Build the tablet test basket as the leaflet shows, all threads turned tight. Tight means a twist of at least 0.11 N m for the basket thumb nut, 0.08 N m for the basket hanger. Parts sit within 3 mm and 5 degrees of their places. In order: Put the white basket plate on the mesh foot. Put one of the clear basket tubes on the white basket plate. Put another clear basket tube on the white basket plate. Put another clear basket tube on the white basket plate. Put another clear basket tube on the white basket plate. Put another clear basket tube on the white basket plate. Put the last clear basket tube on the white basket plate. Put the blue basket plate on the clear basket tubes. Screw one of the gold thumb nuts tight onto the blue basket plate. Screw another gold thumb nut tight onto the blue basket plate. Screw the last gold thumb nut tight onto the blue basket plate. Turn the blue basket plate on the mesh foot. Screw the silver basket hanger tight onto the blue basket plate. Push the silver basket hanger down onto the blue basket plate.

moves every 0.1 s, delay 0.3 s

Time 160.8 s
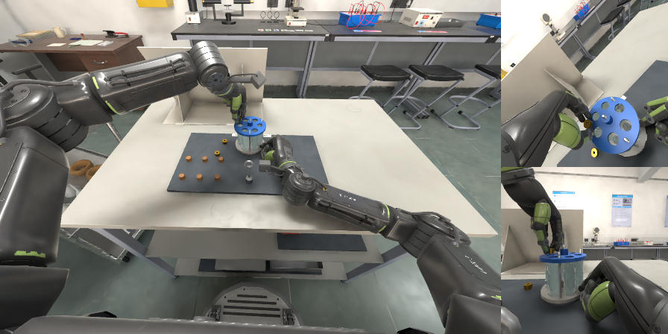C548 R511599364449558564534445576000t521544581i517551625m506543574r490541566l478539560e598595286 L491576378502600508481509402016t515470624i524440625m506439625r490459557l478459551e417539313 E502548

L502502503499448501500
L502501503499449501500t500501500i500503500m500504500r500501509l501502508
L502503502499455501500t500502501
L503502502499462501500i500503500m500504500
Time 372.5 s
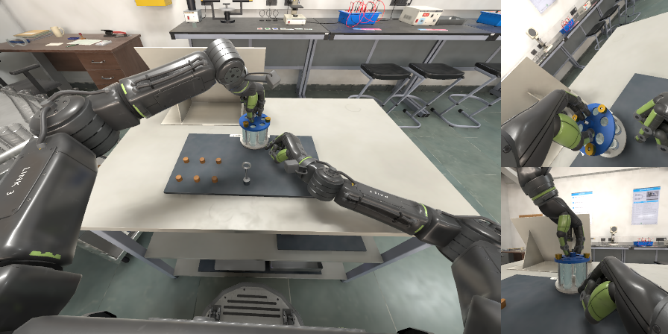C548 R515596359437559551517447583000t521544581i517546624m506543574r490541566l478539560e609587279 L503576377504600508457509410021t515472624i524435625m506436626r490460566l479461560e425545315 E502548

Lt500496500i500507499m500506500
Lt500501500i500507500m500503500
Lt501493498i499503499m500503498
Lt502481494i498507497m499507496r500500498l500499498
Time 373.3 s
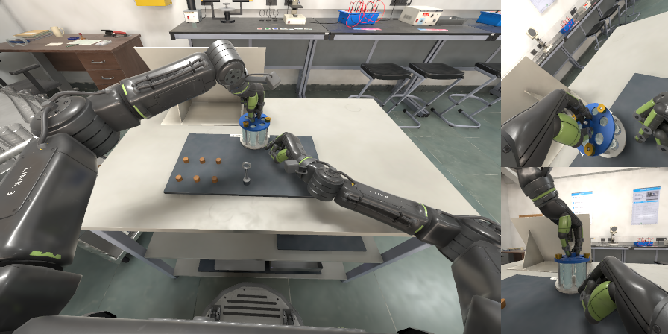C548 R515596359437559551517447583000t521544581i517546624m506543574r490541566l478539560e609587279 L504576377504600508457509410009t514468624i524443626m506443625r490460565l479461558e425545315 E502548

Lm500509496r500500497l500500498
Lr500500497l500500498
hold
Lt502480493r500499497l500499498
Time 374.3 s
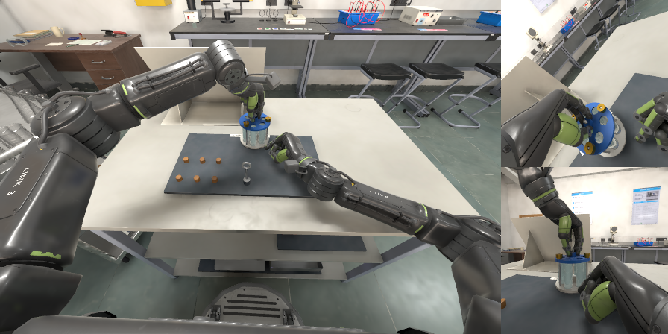C548 R515596359437559551517447583000t521544581i517546624m506543574r490541566l478539560e609587279 L504576378504600508458509410008t515466624i525442626m506443625r491459557l479460552e425545315 E502548

L500494499
L500492499
L499491498t502478491i497513495m500510495r500499500
L499491498t502475490i497514494m500511494
L499492499t503473489i497515494m499512494
hold
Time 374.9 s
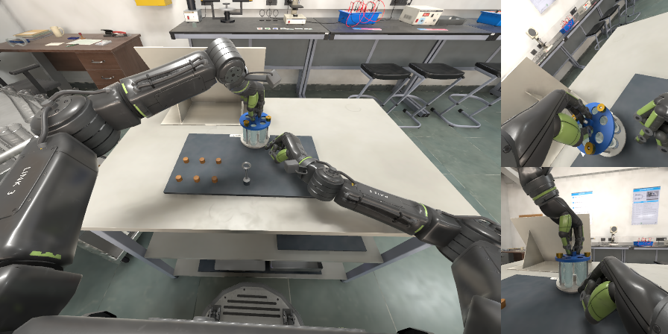C548 R515596359437559551517447583000t521544581i517546624m506543574r490541566l478539560e609587278 L504575377504600508457509410008t515466624i524442626m506443625r490458556l478458551e426545315 E502548

L499495499
Lm500512494
hold
Li495516493
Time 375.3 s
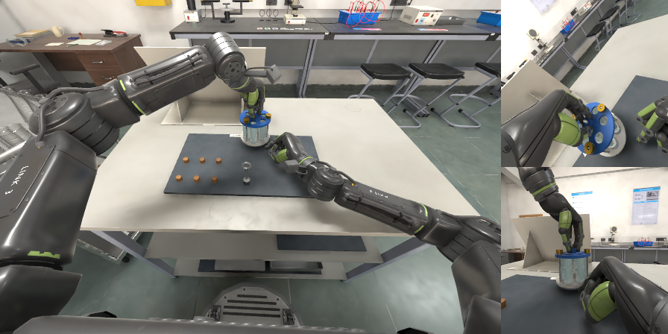C548 R515596359437559551517447583000t521544581i517546624m506543574r490541566l478539560e609587278 L504573378504600508457509410007t515466624i525442625m505444625r490457556l478458551e426544315 E502548

hold
hold
L499498498
hold
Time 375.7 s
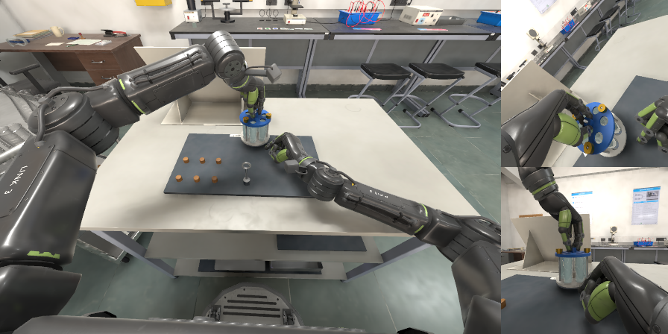C548 R515596359437559551517447583000t521544581i517546624m506543574r490541566l478539560e609587278 L504573377504600508457509410007t515466624i525442626m506444625r490457556l478458551e426543315 E502548

hold
hold
hold
hold
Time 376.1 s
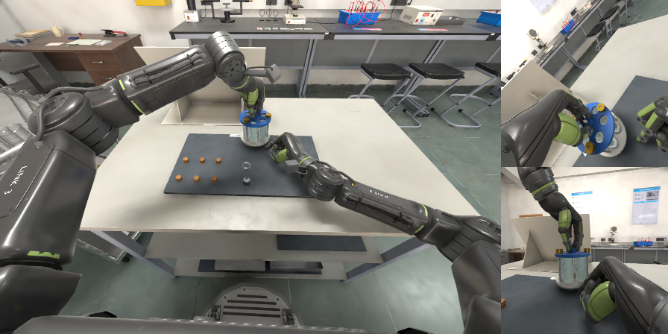C548 R515596359437559551517447583000t521544581i517546624m506543574r490541566l478539560e609587278 L503573377504600508457509410008t515466624i524442626m506444625r490457556l478458551e426544315 E502548

L497497494500492500500
L495497490500483500500e501491499
L495498488500480500500t502479491i497513495m500510495
L495504488499480501500t502493497
L494502489500480501500t500515508i502495504m501495506r500503510l501503509
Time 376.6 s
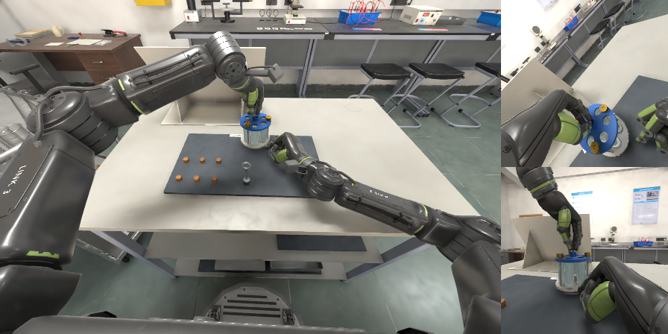C548 R515596359437559551517447583000t521544580i517546624m506543574r490541566l478539560e609587278 L503571376504600509465509407000t516451619i523448623m505451622r490457556l478458551e426543314 E502548

L494501489500480500500t500513507i502497503
L495499488500480500500t500512507i501499502m501494505
L495498490500483501500t500507503i499501500m501497502r500500502l500500502
Lt501496498i497507497m500502499r500499498l500499498
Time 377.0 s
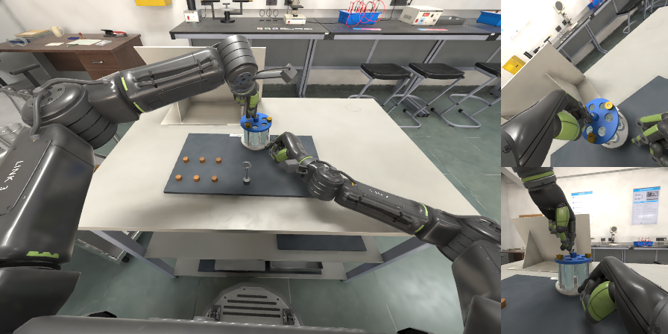C548 R515596359437559551517447583000t521544581i517546624m506543574r490541566l478539560e609587279 L500572372501600509494509401000t515446619i523450624m505456621r490460561l479460555e427540315 E502548

Lt501497498r500500497l501500497
L499499499t499506502i500502500m500497503r500500497l501499497
L500492500500504500500t498510503i501500501m500495504r500500497l501500498
L502483501499510500500t498510502i501499501m499494504r500500497l500500498
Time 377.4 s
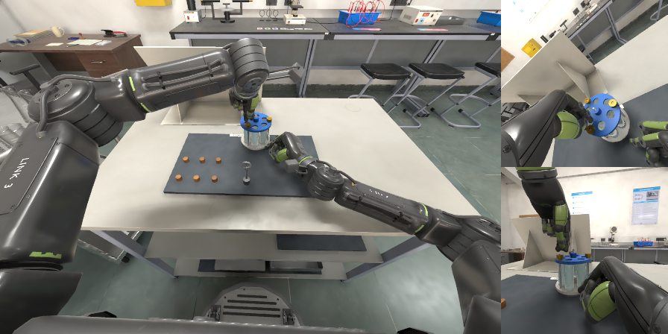C548 R515596359437559551517447583000t521544581i517546624m506543574r490541566l478539560e609587279 L499572369499600509513509401000t516446619i524450625m505456621r490460565l479460558e430538315 E502548

L503484504498519500500r500499498l500500498
L505491507497529501500t497509502i500499500
L506496509497535501500t496509502i501499500m499492506
L506497509497536500500
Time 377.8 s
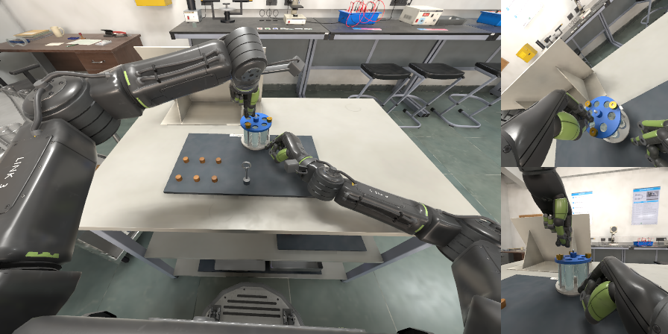C548 R515596359437559551517447583000t521544581i517546624m506543574r490541566l478539560e609587279 L500568369499600508502508400000t516448619i525449626m505459620r490460561l479460555e430537315 E502548

L506496509497536500500t496508502m499491506
L507496508497535500500t496508501i501497501
L506497505498526500500t495508501i502496501l500500501
Lt495508501
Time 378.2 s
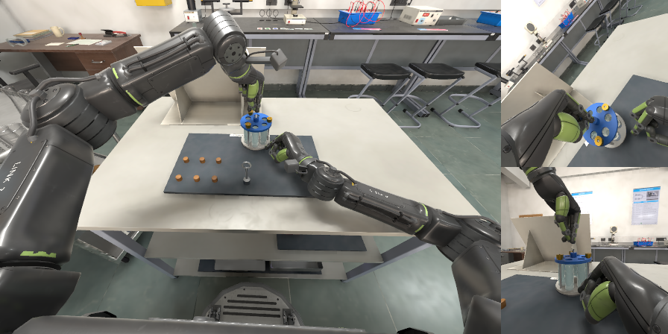C548 R515596359437559551517447583000t521544581i517546624m506543574r490541566l478539560e609587279 L503566373501600503454503411000t516450619i526451625m505461620r490459560l479460554e427540315 E502548

Li502496501
L498499499t494508501
Li503495501m498490506
Lt494510502i503490502
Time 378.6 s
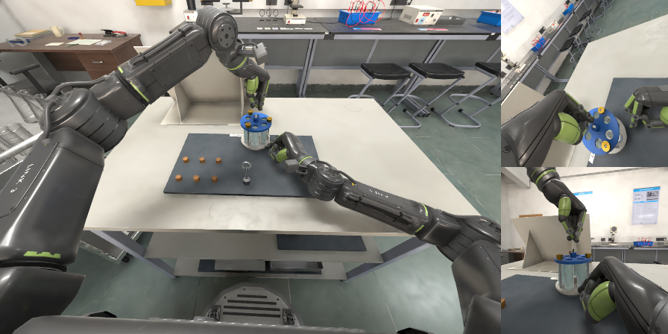C548 R515596359437559551517447583000t521544581i517546624m506543574r490541566l478539560e609587279 L505566375501600500430500429000t516451617i526450625m505461619r490459560l479460555e430542315 E502548

Lt494532507i505470503m498474510r499501507l500500502
Lt494563501i504445497m498448509r498492534l501501520
Lt498573490i497430484m498428494r496452553l498479545
Lt501556480i497447481m500436483r496415536l492436541
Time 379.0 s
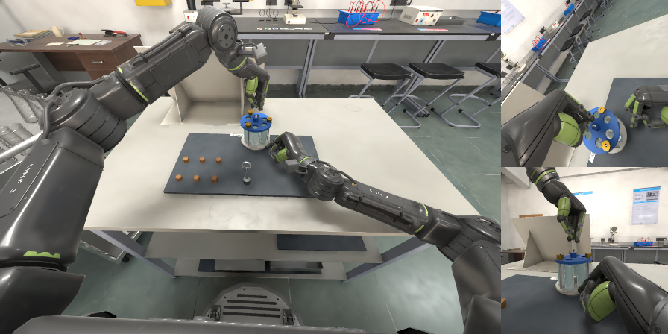C548 R515596359437559551517447583000t521544581i517546624m506543574r490541566l478539560e609587279 L505566375501600500430501429000t516454617i528446627m504458622r490459561l479460555e430542316 E502548

Lt503529484i495472485m500460480r498421509l490418509
Lt502517490i495490493m501483488r502455490l492441487
Li496493495m501495494r502484492l499475484
Lt502503496i497495495l500492492
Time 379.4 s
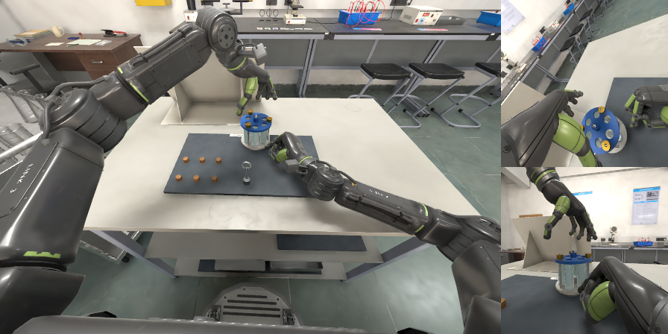C548 R515596359437559551517447583000t521544581i517546624m506543574r490541566l478539560e609587279 L505566375501600500430500428096t513522615i528376615m502378618r486398616l474420606e430543316 E502548

Lm501500498l501496496
Lt499500499i499502500l500496496
Lt497499500i499500498
Lt500497502i499504502m500503503r500503502l501502503
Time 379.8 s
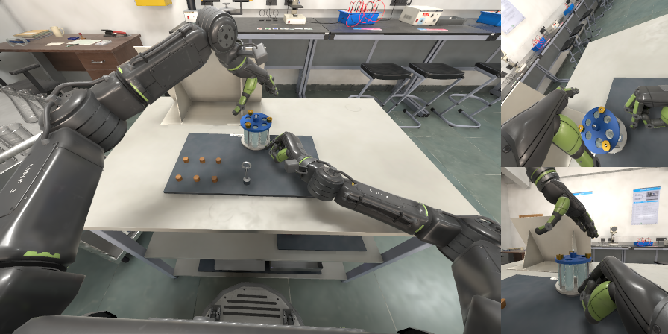C548 R515596359437559551517447583000t521544581i517546624m506543574r490541566l478539560e609587279 L505566375501600500430500428096t515538606i523369610m503369609r488369605l470378587e430542316 E502548

L500501499t501490509i499512508m501513510r500512510l502510511
L500505499t502488510i499510507r500512510e501500501
L500509499t501489508i500509506m500506504r500510508l501505505e500501501
L499508499i500502501l500502502
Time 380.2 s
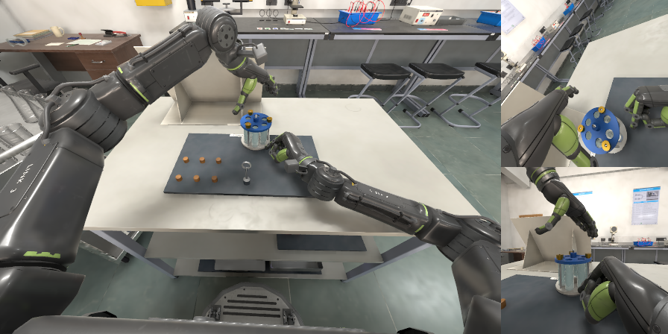C548 R515596359437559551517447583000t521544581i517546624m506543574r490541566l478539560e609587279 L505566375501600500430501428096t514536607i522372610m503371610r488371606l470377586e430542316 E502548

L500509499t500501499i500504502m500501500
L500509499t500505497i500502501m500504503
L501509498t500501499
L500508498t500497502m500502502
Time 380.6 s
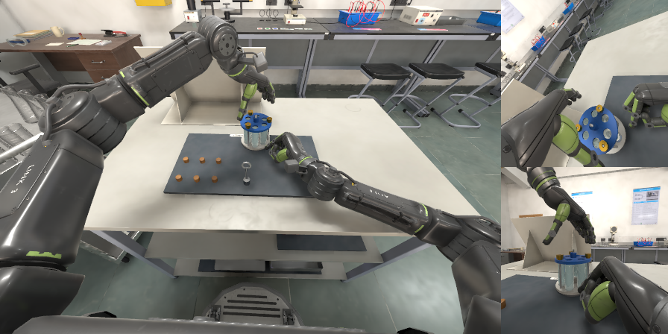C548 R515596359437559551517447583000t521544581i517546624m506543574r490541566l478539560e609587279 L505570376501600500430500428096t515523617i521382617m504380617r488383616l472386595e429543315 E502548

L500505499
Lt500496502i500503501m500502500
Lt500501499i500500501m500500499
Lt500499500m500499500
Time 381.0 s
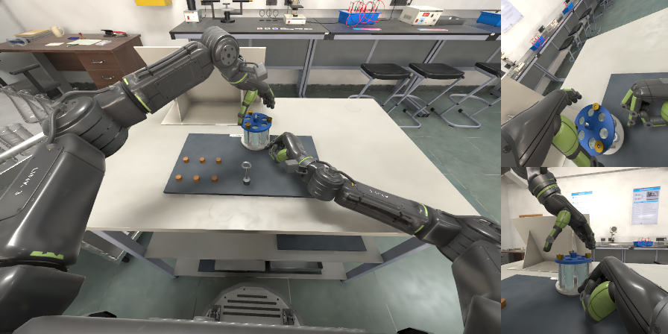C548 R515596359437559551517447583000t521544581i517546624m506543574r490541566l478539560e609587279 L505574375501600500430500428096t515524616i521384618m504384620r488383616l471386596e429546316 E502548

L499499499m500499500
L499503499500503500500t500499501
L499508499500506500500i500500499
L499512499500508500500
L499513499500508500500t500499501i500504502m500502502r500503502l500502502
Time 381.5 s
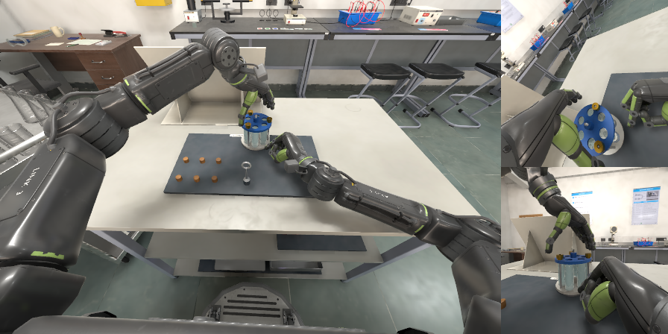C548 R515596359437559551517447583000t521544581i517546624m506543574r490541566l478539560e609587279 L505574376501600500430500429096t515522617i521384619m504383619r488383616l471386596e429546316 E502548

L499508499500505500500t500489506i500511507m500512506r500513506l501511508
L499503499
Lt500488505i500512505m500512504r500512503
Lt500496501i500501500m500498499r500503501
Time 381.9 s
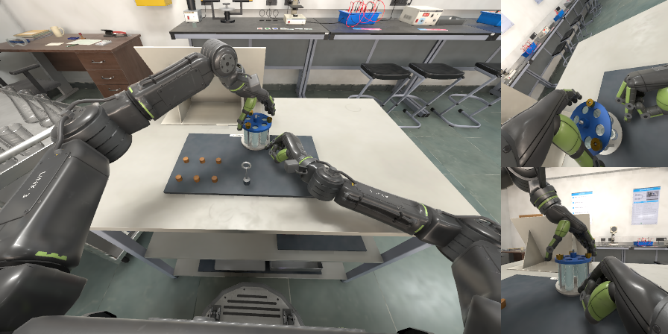C548 R515596359437559551517447583000t521544581i517546624m506543574r490541566l478539560e609587279 L505580376500600500422500437096t515521618i521386619m504385620r488385617l471388597e429550316 E502548

Lt500492502i500501500m500497499
Lt501491502
Lt501490503i500505502m500502501r500501500l500501500
Lt500488504i500508503m500505502r500504500l500502501
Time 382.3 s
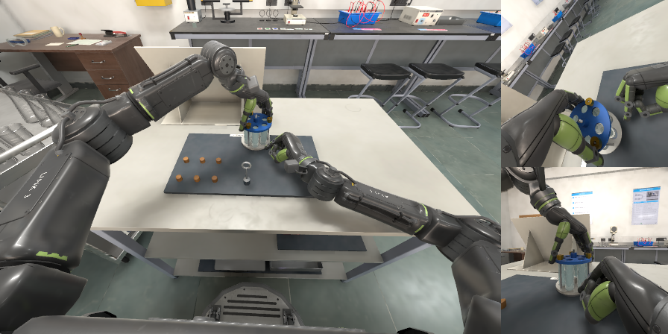C548 R515596359437559551517447583000t521544580i517546624m506543574r490541566l478539560e609587279 L505580376500600500422500437096t515513623i521395624m504394624r488397622l473398604e429550316 E502548

Lt500487503i499509503
Lt501484504i499511503m500505501r500503500l499500500
Lt502483504m500504500
L500500499t503482505i499511503
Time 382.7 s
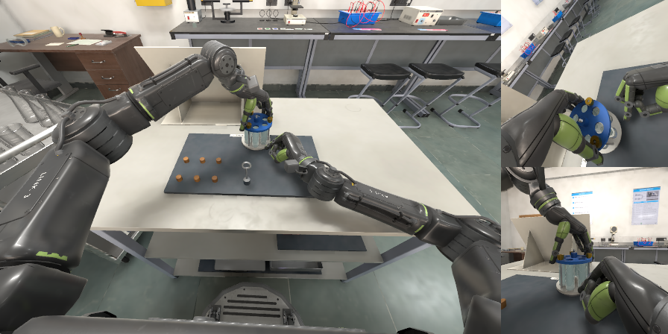C548 R516596359437559551517447583000t521544580i517546624m506543574r490541566l478539560e610587279 L505580376500600500422500437096t514512623i521394624m504395625r488399622l473402605e429550316 E502548

L500498499t503481504i499512503m500504500
L500496499t503480504
L500495499t503479504i499513503m500505500
L500495499t502478504i499514504m500506501
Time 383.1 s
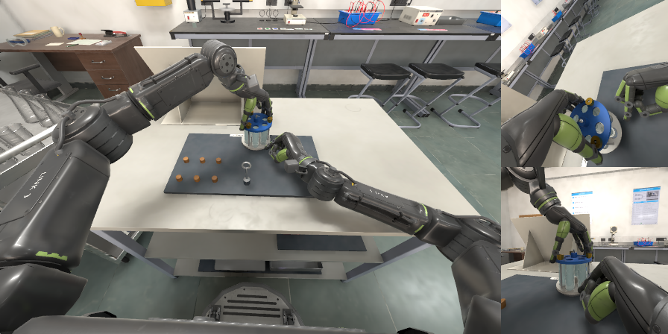C548 R515596359437559551517447583000t521544580i517546624m506543574r490541566l478539560e609587279 L505579376500600499422500437096t514510623i521395624m504396625r488400622l473403606e429550316 E502548

hold
Lt501477504i499515504
hold
Lt500480503i499513503
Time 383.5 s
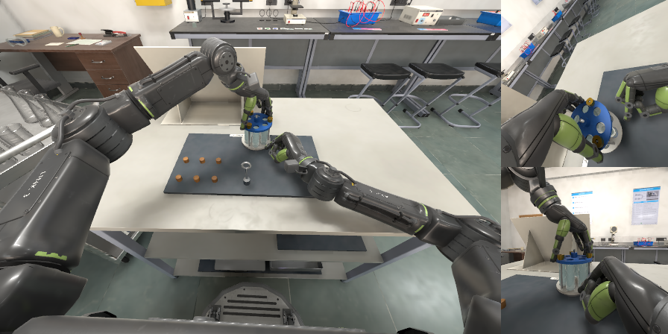C548 R515596359437559551517447583000t521544580i517546624m506543574r490541566l478539560e609587279 L505579376500600499422500437096t515509624i521396625m504396625r488400622l473403606e429549316 E502548

Lt500491502i500505501m500502500l500499500
L499500498500501500500t501500500i500498500m500499500r500499500
L498504498t501504499i500494498m500496499r500497500l500498499
L498506499t501507498i500492497m500494498r500495500l500497498
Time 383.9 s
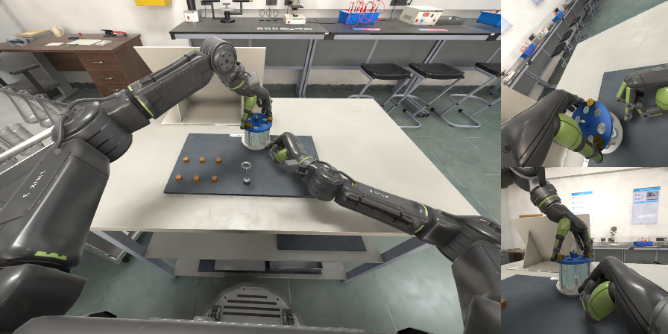C548 R515596359437559551517447583000t521544580i517546624m506543574r490541566l478539560e609587279 L505578376500600500422500437096t515509624i521398625m503397626r488401622l472403606e429549316 E502548

L499506499t500510495i501488494m500492496r500489497l500492495
L499504499t500508496i501488494m500495498
L499503499t500504498i501490495l500492495
L499503499t502503499i500501500m501502501r500501501l500498499
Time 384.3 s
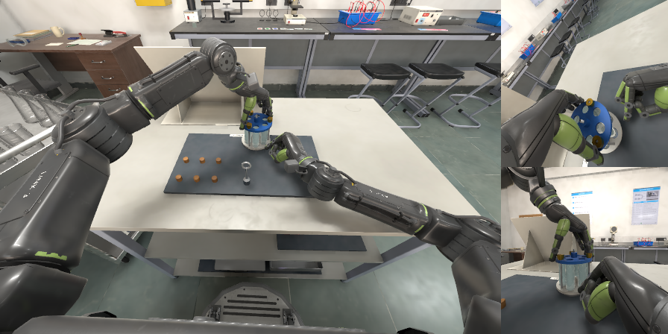C548 R515596359437559551517447583000t521544580i517546624m506543574r490541566l478539560e609587279 L505579376500600500421500438096t515513623i521394624m503393624r488397622l472401605e429550316 E502548

Lt500501499i500511504m501512502r500511503l500507504
Lt499496502l500508505
Lt499490504i500502501m500508502
Lt500495501i500500501m500501501r500504500l500503502
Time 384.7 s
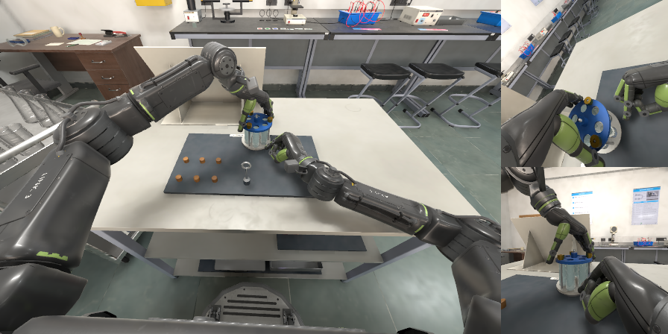C548 R515596359437559551517447583000t521544580i517546624m506543574r490541566l478539560e609587279 L505581376500600500422500438096t516519620i521391623m504390623r488390620l472393600e429551316 E502548

Lt501490502i500504501m500501500
Lt500484503i499512503m500505500
Lt500481504i499513503m500507501
Lt500481504i499514503m500507501r500501500l500501501
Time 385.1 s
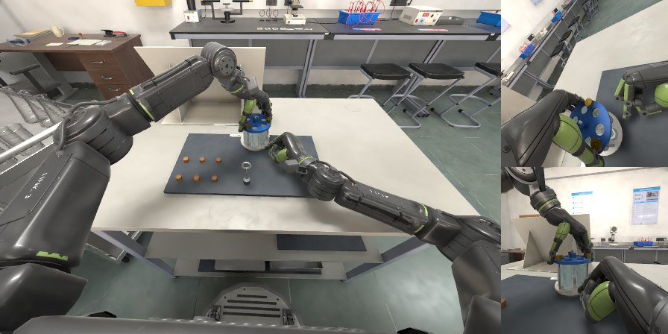C548 R515596359437559551517447583000t521544580i517546624m506543574r490541566l478539560e609587279 L505581376500600500422500438096t515515621i521397625m504399625r488401622l472401605e429551316 E502548

Lt500480504r500502500
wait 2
L498499498501496500500
L495498496501491500500
L493498495500488500500t501485503i500511503
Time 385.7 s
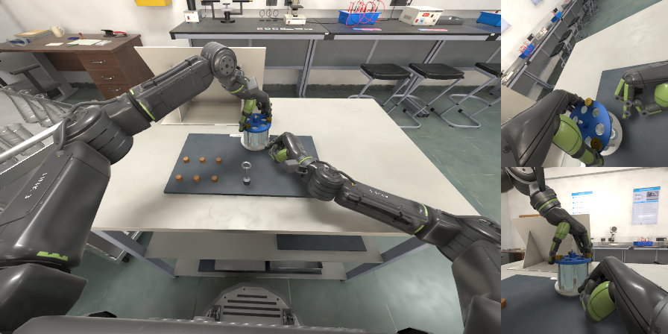C548 R515596359437559551517447583000t521544580i517546624m506543574r490541566l478539560e609587279 L505581376500600499422500438096t515513622i521398625m504401626r488404622l472403606e429551316 E502548

L492499494500487499500t502486503i500512501m500509499r500502500l500503502
L492499493501486499500t499489503i500512501m500507499l500505502e489496497
L492499493501484500500t495491503i500511501m501505499e492493498
L493499492500483501500t492493502i501508501m501503500e495492498
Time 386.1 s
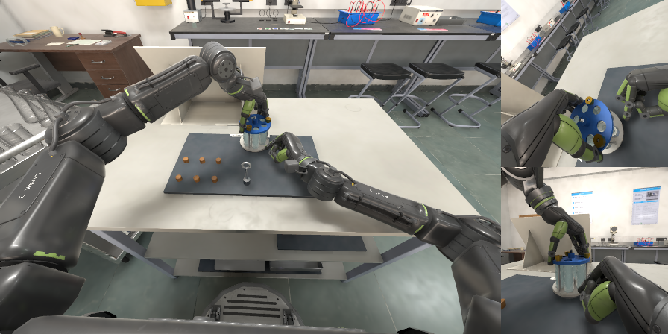C548 R515596359437559551517447583000t521544581i517546624m506543574r490541566l478539560e609587279 L503580374500600499430500428092t517508624i521398626m504403626r488404622l472403606e426550315 E502548

L493499492500483500500t493494501i502507501m501502499
L492500492500482500500t493489502i501511501m501504499r500502500
L493500491500482501500t496483503i500515502m501506499
L495499491501483501500
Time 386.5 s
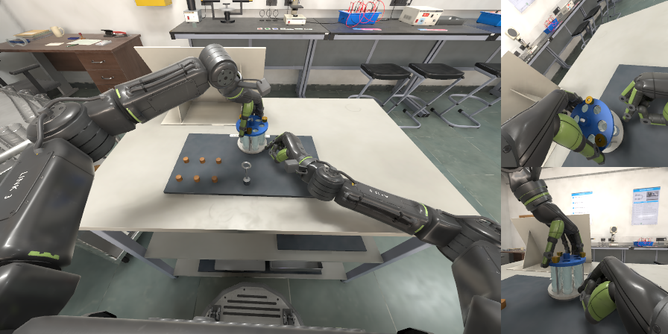C548 R515595359437559551517447583000t521544581i517546624m506543574r490541566l478539560e609587279 L500580372500600500449500414094t517511623i521400625m504404626r488405622l473411609e422547314 E502548

L497499490501484500500t499488503i499511502l500498499
L498499491500486500500t500492502i499509501m500504499
L499499492500487501500t501493502i500508501
L499500492500488501500t501488503i500511501r500502500l499497499
